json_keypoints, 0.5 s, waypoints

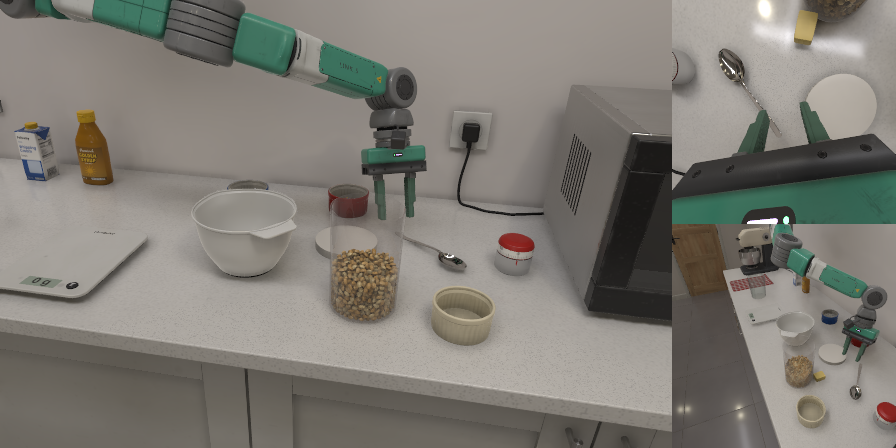R 628 35 75, 14 -28 -95, -91 -42 -1, 44. Base. Camera 664 -839 471, -15 89 -44, 98 18 3
{"arm": {"points": [610.4, 68.9, 188.9, 656.6, 48.4, 75.4, 598.5, 21.9, 74.6]}, "base": [0.0, 0.0, 0.000]}

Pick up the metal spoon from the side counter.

{"arm": {"points": [631.5, 90.5, 172.3, 690.1, 76.2, 63.7, 644.4, 31.5, 63.8]}, "base": [-0.1, 0.0, 0.000]}
